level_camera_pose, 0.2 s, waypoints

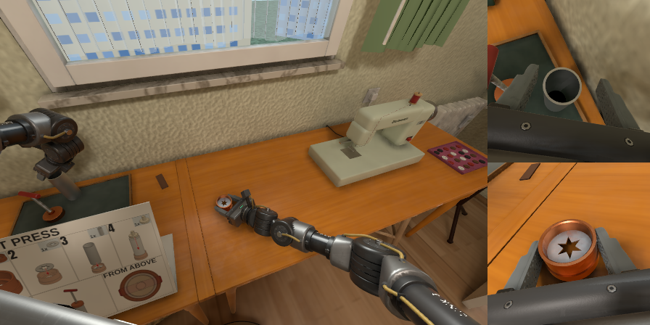R -68 683 449, -72 37 59, 63 0 77, 64. L -681 538 490, -72 67 18, 24 0 97, 72. Base. Camera 1462, 1 71 70, 100 -2 0
R483671362428537559563500577064 L330635373428567518524500597072 B500500500

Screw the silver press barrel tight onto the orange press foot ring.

R483671362428537559563500577050 L329635372427567517523500597072
